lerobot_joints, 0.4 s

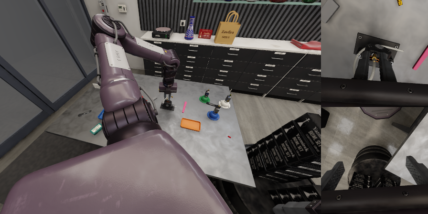R joints 163 32 -116 134 -56 54 -166, 294 -87 317, 0 0 -100, 0 100 0, 110. L joints 8 111 -35 101 -60 15 -18, 329 559 77, 0 0 -100, 90 -43 0, 17. Torso joints 745. Base. Head 68 49. Camera 82 74 604, 25 61 -75, 93 -38 0
{"right_j1.pos": 162.7, "right_j2.pos": 31.9, "right_j3.pos": -115.6, "right_j4.pos": 133.6, "right_j5.pos": -56.4, "right_j6.pos": 54.2, "right_j7.pos": -165.6, "right_grip.pos": 100, "left_j1.pos": 7.5, "left_j2.pos": 110.9, "left_j3.pos": -35.3, "left_j4.pos": 100.6, "left_j5.pos": -59.6, "left_j6.pos": 15.4, "left_j7.pos": -18.4, "left_grip.pos": 15, "t1.pos": 745.1, "forward.pos": 0.0, "left.pos": 0.0, "turn_left.pos": 0.0, "pan.pos": 67.9, "tilt.pos": 48.7}

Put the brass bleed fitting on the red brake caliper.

{"right_j1.pos": 162.7, "right_j2.pos": 32.0, "right_j3.pos": -115.6, "right_j4.pos": 133.6, "right_j5.pos": -56.5, "right_j6.pos": 54.2, "right_j7.pos": -165.6, "right_grip.pos": 100, "left_j1.pos": 7.6, "left_j2.pos": 110.9, "left_j3.pos": -35.4, "left_j4.pos": 100.7, "left_j5.pos": -59.6, "left_j6.pos": 15.5, "left_j7.pos": -18.4, "left_grip.pos": 0, "t1.pos": 745.1, "forward.pos": 0.0, "left.pos": -0.1, "turn_left.pos": 0.0, "pan.pos": 67.9, "tilt.pos": 48.7}
